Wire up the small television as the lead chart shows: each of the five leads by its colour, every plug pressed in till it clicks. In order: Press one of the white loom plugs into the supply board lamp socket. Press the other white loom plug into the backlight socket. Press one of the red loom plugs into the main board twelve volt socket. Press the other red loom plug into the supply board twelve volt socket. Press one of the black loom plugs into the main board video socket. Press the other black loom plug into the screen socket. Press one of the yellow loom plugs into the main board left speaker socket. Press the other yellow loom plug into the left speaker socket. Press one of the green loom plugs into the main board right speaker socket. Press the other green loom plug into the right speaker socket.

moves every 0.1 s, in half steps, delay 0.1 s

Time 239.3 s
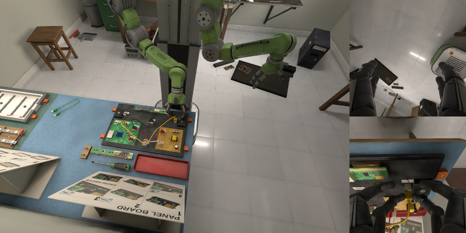C557 R503694381497590457599497486044t518470630i518530631m482514644r482488643e451624461 L628661421523596514405525480126t518574647i518426647m482426647r482574647e551630444

R494512498
hold
hold
Rm500502499r500498499
Rm500510499r500492498
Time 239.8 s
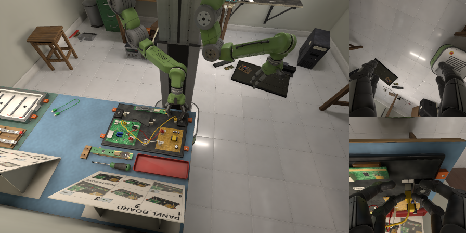C557 R502694381497590457599497486044t518470630i518530631m482514644r482488643e451624461 L628661421522596514405525480126t518574647i518426647m482426647r482574647e551630444

Rm500509498r500492498
R498504499m500510498r500490498
Rm500510501r500494501
Rm500507504r500498502
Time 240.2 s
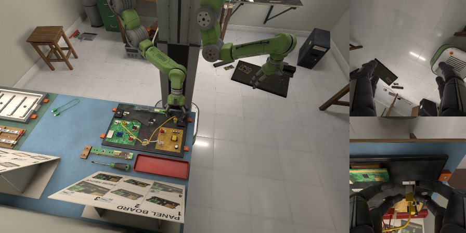C557 R502696381496591458599498486044t518470630i518530631m482522641r482480640e451624461 L628661420523596514405525480126t518574647i518426647m482426647r482574647e551630444

Rm500497503
Rm500492503
Rm500491502
Rm500491502
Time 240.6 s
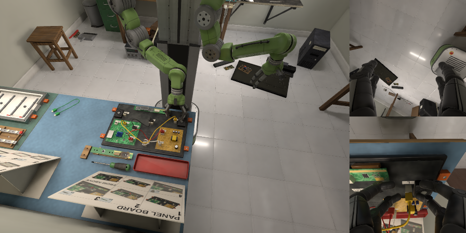C557 R502696381497591458599497486044t518470630i518530631m482524644r482478642e451624461 L628661421523596514405525480126t518574647i518426647m482426647r482574647e551630444

Rm500489500
Rm500491498
R493506502m500494496
R495500505m500503497
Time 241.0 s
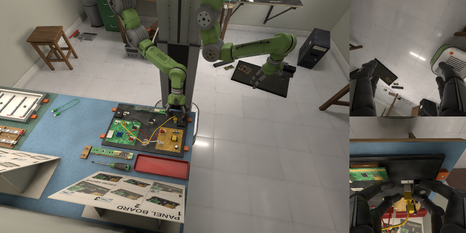C557 R503695381497591458599497486044t518470630i518530631m482515645r482478642e451624461 L628661421522596514405525480126t518574647i518426647m482426647r482574647e551630444

R495490509m500508498
R500474515m500508497
R500458521m500508499
R501442525m500501502r500501502
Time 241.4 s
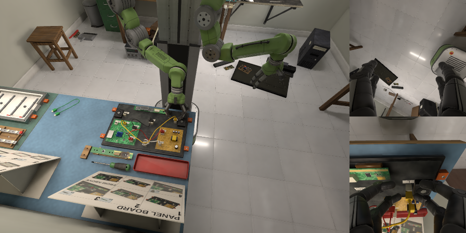C557 R502694382497591458599497486044t518470630i518530631m482520642r482478642e450623462 L628661420523596514405525480126t518574647i518426647m482426647r482574647e551630444

R502430528m500496503r500502503
R502422528m500494503r500502503
R503424526m500497503r500502502
R503440520m500499502
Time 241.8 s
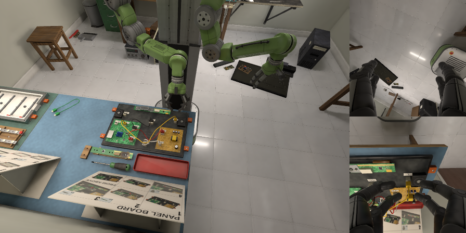C557 R503679388497591458599497486044t518470630i518530631m482521644r482479645e447620465 L628661420523596514405525480126t518574647i518426647m482426647r482574647e551630444

R501462513r500501501
R500482506
hold
hold
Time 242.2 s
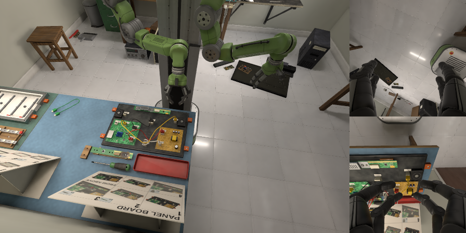C557 R503670391497591458599497486044t518470630i518530631m482520646r482480646e445618465 L628661420523596514405525480126t518574647i518426647m482426647r482574647e551630444

hold
hold
B499495500
B496487500
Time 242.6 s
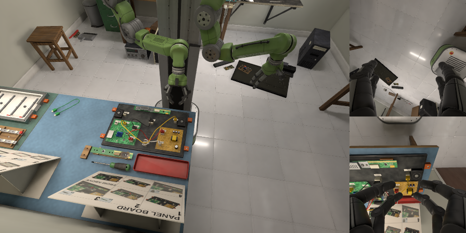C557 R503670391497591458599498486044t518470630i518530631m482520646r482480647e446618465 L628661420523596514405525480126t518574647i518426647m482426647r482574647e551630444

B493477500
B491468500
B489459499
B486451499
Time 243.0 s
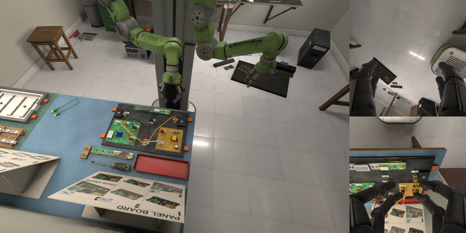C557 R494670395496591459599498486044t518470630i518530631m482520646r482480647e437618469 L619662425522596514405525480126t518574647i518426647m482426647r482574647e542630448

B484445499
B483440500
B482436500
B481434499
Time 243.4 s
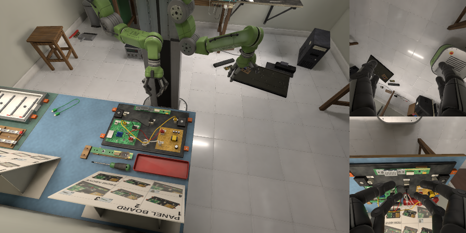C557 R471670406496591459599498486044t518470630i518530631m482520646r482480647e416618479 L595661435523596514405525480126t518574647i518426647m482426647r482574647e521630458

B480433499
B481433499
B481434499
B482437499
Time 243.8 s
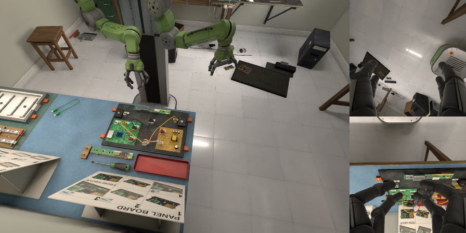C557 R443670419496591458599497486044t518470630i518530631m482520646r482480647e389618491 L568661448523596514405525481126t518574647i518426647m482426647r482574647e494630470

B483442500
B486448500
B487454499
B489463499
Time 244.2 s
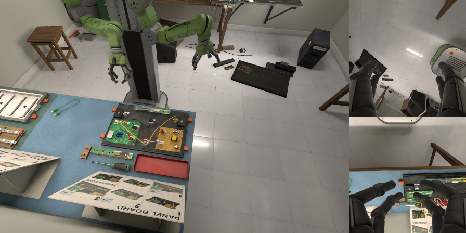C557 R420670429497591458599497486044t518470630i518530631m482520646r482480647e366618503 L545661458523596514405525481126t518574647i518426647m482426647r482574647e471630481

B491471500
B495480500
B497489500
hold
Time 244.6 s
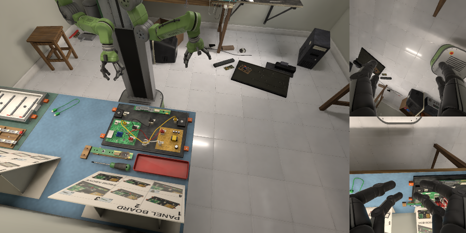C557 R410670434497591458599497486044t518470630i518530631m482520646r482480647e354618508 L535661463523596513405525481126t518574647i518426647m482426647r482574647e458630487

hold
hold
hold
hold
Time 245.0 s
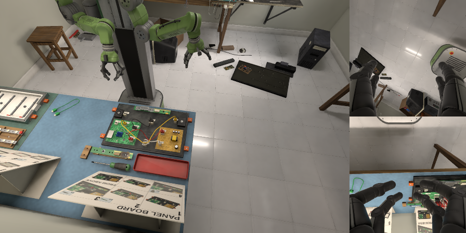C557 R410670434496591459599498486044t518470630i518530631m482520646r482480647e353618509 L536662463523596514405525481126t518574647i518426647m482426647r482574647e458630487

hold
hold
hold
hold
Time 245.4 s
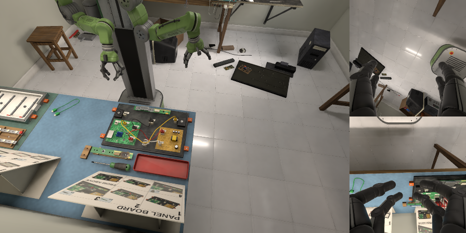C557 R410670434496591458599497486044t518470630i518530631m482520646r482480647e353618509 L535661463523596514405525481126t518574647i518426647m482426647r482574647e458630487

R494500498502496501500
R487498496504492499500
R475498493511484499500
R464498488515476498500
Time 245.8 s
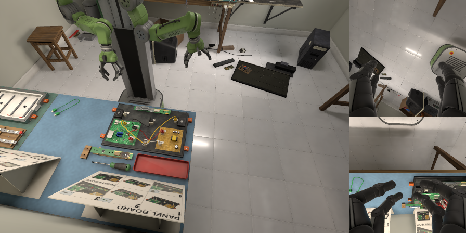C557 R408670434498592461599498490044t518470630i518530631m482520646r482480647e352617510 L535661463523596514405525481126t518574647i518426647m482426647r482574647e458630487

R451498482521468500500
R441498480524462503500
R438498477526458505500
R439498473527456507500
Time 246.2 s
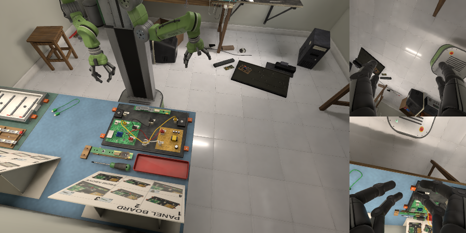C557 R399670431505596474599498510044t518470630i518530631m482520646r482481647e354617511 L535661463523596514405525481126t518574647i518426647m482426647r482574647e458630487

R437498472526456509500
R438498470526456511500
R437498472525456513500
R440498471525456515500
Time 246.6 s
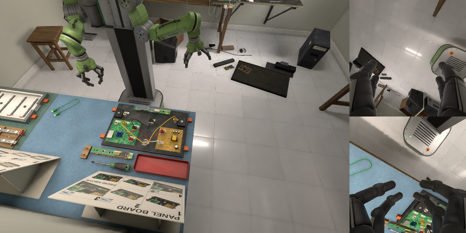C557 R385670425504600497589498545044t518470630i518530631m482520646r482481647e360616502 L535661463523596514405525481126t518574647i518426647m482426647r482574647e458630487

R442498471522458519500
R443498472519458520500
R443500474519456522500
R443500472519456522500
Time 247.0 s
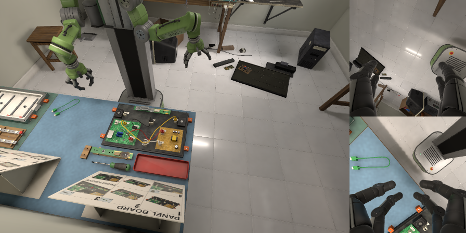C557 R372670419490599513571498571044t518470630i518530631m482520646r482481647e362613488 L535661463523596514405525481126t518574647i518426647m482426647r482574647e458630487

R445498472516456523500
R447498473514456525500
R447500475511456528500
R449500475507456527500
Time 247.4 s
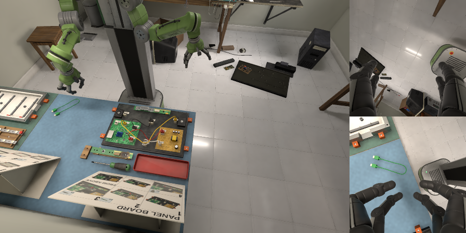C557 R360670413469593518545497589044t518470630i518530631m482520646r482481647e364613478 L535661463523596514405525481126t518574647i518426647m482426647r482574647e458630487

R451502476505456528500
R452504478505456528500
R459510482502456530500
R465514484498456529500
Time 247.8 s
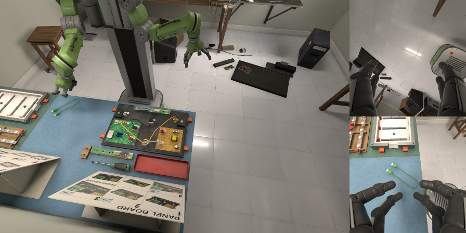C557 R350670408449585512519498598044t518470630i518530631m482520646r482481647e365618476 L535661463523596514405525481126t518574647i518426647m482426647r482574647e458630487

R470522488496456528500
R476526489494456529500
R479530492492454529500
R483530495490454528500
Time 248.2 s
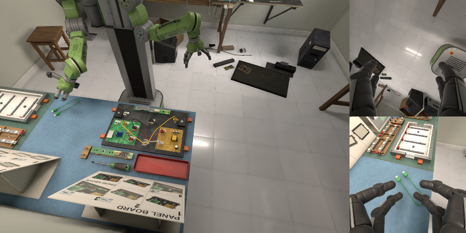C557 R342675403430571490484498599044t518470630i518530631m482520646r482481647e365624482 L535661463523596514405525481126t518574647i518426647m482426647r482574647e458630487

R482532497488454528500
R482532497485454525500
R482532497483454524500
R484530498483456522500
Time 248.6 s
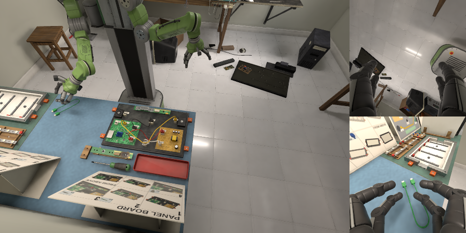C557 R339680401426558466457498590044t518470630i518530631m482520646r482481647e362629495 L535661463523596514405525481126t518574647i518426647m482426647r482574647e458630487

R485526500484462519500
R489520501486468515500
R493516502489478509500
R496510501493484504500
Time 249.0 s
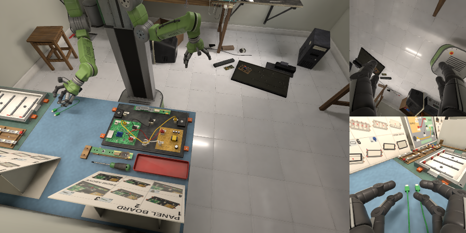C557 R335686400431542441434498575044t518470630i518530631m482520646r482481647e359631505 L535661463523596514405525481126t518574647i518426647m482426647r482574647e458630487

hold
R499500502496496501500
hold
hold
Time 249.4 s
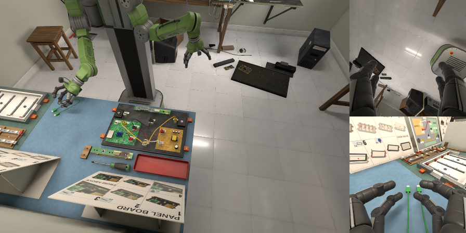C557 R335687400434539436430500572044t518470630i518530631m482520646r482481647e358631508 L535661463523596514405525481126t518574647i518426647m482426647r482574647e458630487

R497504497
R491512493
R483522485
R475530478
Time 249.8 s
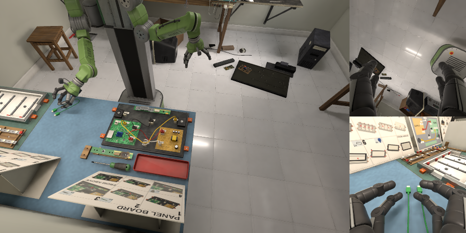C557 R334688399434539436430500572044t518470630i518530631m482520646r482481647e358631507 L535661463523596514405525481126t518574647i518426647m482426647r482574647e458630487

R473532476
R475532478
R480528484
R487522488
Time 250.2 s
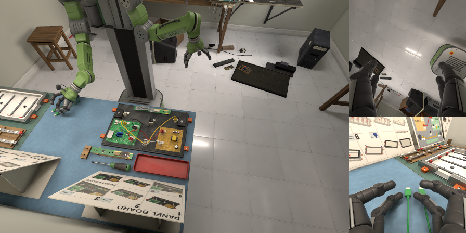C557 R328695393434539436430500572044t518470630i518530631m482520646r482481647e359632501 L535661463523596514405525481126t518574647i518426647m482426647r482574647e458630487

R491514493
R495506496
R498502501
hold
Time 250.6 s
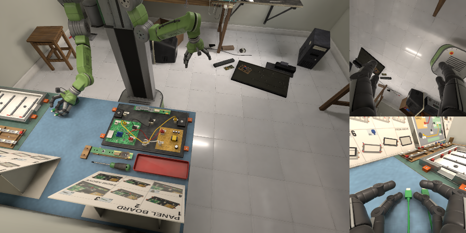C557 R327698392434539436430500572044t518470630i518530631m482520646r482481647e360632497 L535661463523596514405525481126t518574647i518426647m482426647r482574647e458630487

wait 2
Rm500485497r500517495
Rm500481493r500519493
Rm500482492r500518492
Rm500482491r500518491
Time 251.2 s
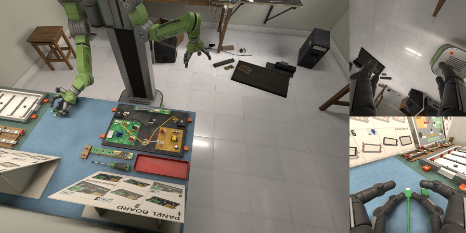C557 R327698392434539436430500572044t518470630i518530631m482514646r482487645e360632497 L535661463523596514405525481126t518574647i518426647m482426647r482574647e458630487

Rm500482491
hold
hold
hold
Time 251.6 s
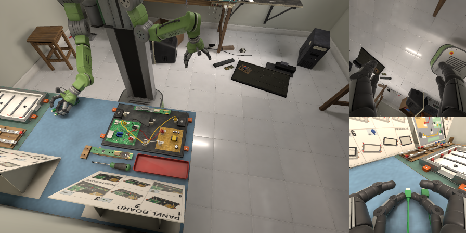C557 R327698392434539436430500572044t518470630i518530631m482514645r482487645e360632497 L535661463523596514405525481126t518574647i518426647m482426647r482574647e458630487

hold
R498496501501504498500
R498492499504508495500
R499486498507516491500
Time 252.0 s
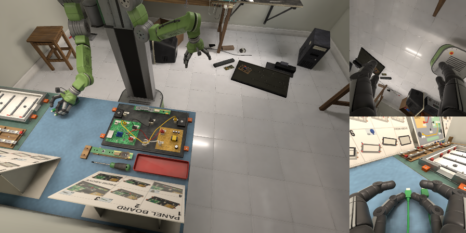C557 R327698392433540437432500573044t518470630i518530631m482514645r482487645e360632497 L535661463523596514405525481126t518574647i518426647m482426647r482574647e458630487

R499482498510524488500
R499474498513532485500
R499470498514538481500
R502468501513544477500
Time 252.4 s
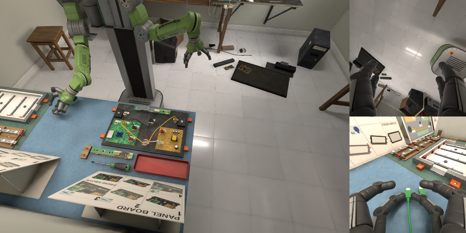C557 R326694392427550454446500584044t518470630i518530631m482514645r482487645e361631492 L535661463523596514405525481126t518574647i518426647m482426647r482574647e458630487

R505468505511546474500
R510468509510544472500
R515470514510544472500
R519470520507546473500
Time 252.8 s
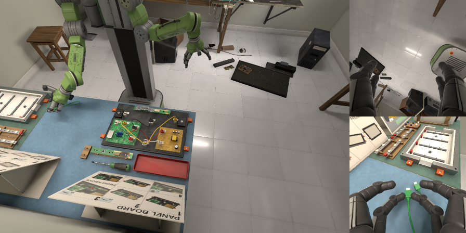C557 R328688394428567481475501597044t518470630i518530631m482514645r482487645e362627481 L535661463523596514405525481126t518574647i518426647m482426647r482574647e458630487

R523470523504546472500
R522472525502546471500
R522472527499546473500
R524472527497546472500e493484481
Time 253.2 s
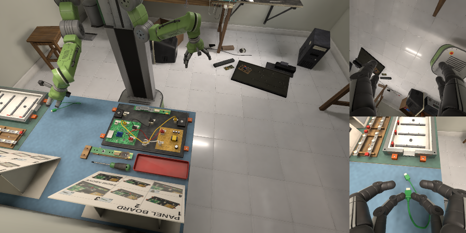C557 R333683399441580503507501600044t518470630i518530631m482514645r482487645e362622474 L535661463523596514405525481126t518574647i518426647m482426647r482574647e458630487

R523474529497546472500e491488489
R523474529495546474500
R524476527492544475500
R520480526491536479500
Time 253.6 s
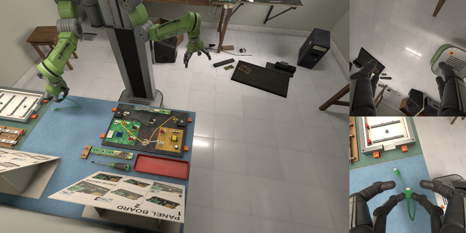C557 R339678405460590515539501592044t518470630i518530631m482514645r482487645e361620472 L535661463523596514405525481126t518574647i518426647m482426647r482574647e458630487

R515484521492530483500
R510488515495522488500
R506492510498514493500
R502498507
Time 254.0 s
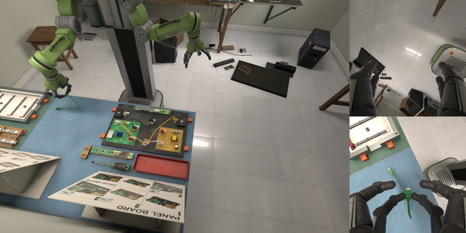C557 R343675409473595517555501583044t518470630i518530631m482514645r482487645e359618475 L535661463523596514405525481126t518574647i518426647m482426647r482574647e458630487

R499498502501502498500
R499498502
hold
hold
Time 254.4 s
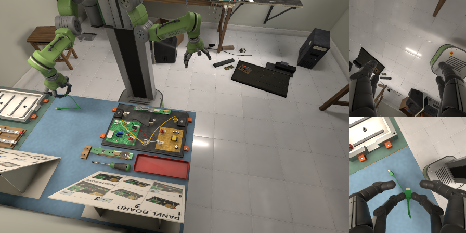C557 R343675409475595517557500582044t518470630i518530631m482514645r482487645e359617475 L535661463523596514405525481126t518574647i518426647m482426647r482574647e458630487

hold
hold
R499500504
hold
hold
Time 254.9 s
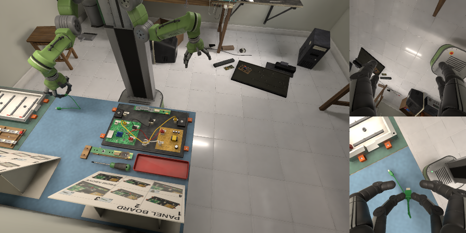C557 R343675409475595517557500582044t518470630i518530631m482514645r482487645e359617475 L535661463523596514405525481126t518574647i518426647m482426647r482574647e458630487

hold
hold
B501503500
B505510500
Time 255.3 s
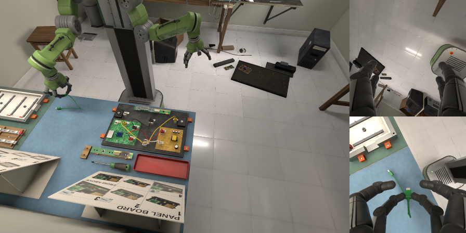C557 R343675409475595517557500582044t518470630i518530631m482514645r482487645e359617476 L535661463523596514405525481126t518574647i518426647m482426647r482574647e458630487

B510521500
B516533500
B520543500
B524550501
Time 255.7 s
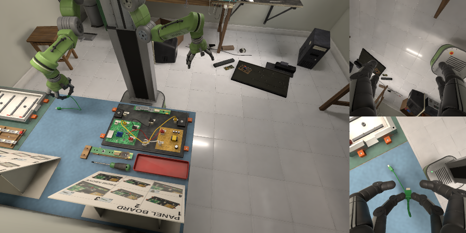C557 R349675405475595517557500582044t518470630i518530631m482514645r482487645e366617470 L541660459523596513405526481126t518574647i518426647m482426647r482574647e465630482

B526555501
B527557500
B527557500
B527555500
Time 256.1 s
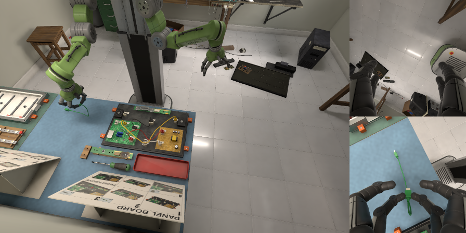C557 R372675390475595518557500582044t518470630i518530631m482514645r482487645e387617456 L563662444523596514405525481126t518574647i518426647m482426647r482574647e485630468

B524550501
B521544501
B516534500
B512524500
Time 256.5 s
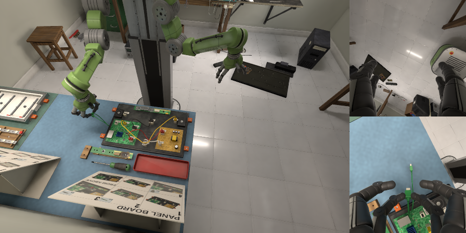C557 R391675376474595518557500582044t518470630i518530631m482514645r482487645e406617443 L583662430522596514405525481126t518574647i518426647m482426647r482574647e505630454

B506512500
hold
hold
hold
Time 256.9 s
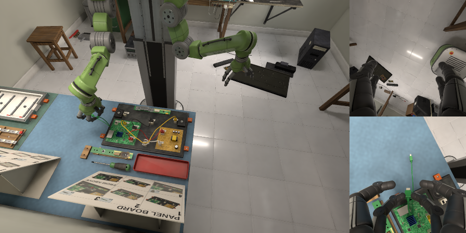C557 R397675372474595518557500582044t518470630i518530631m482514645r482487645e412617439 L589662426522596514405525480126t518574647i518426647m482426647r482574647e510630450

hold
hold
hold
R502498501
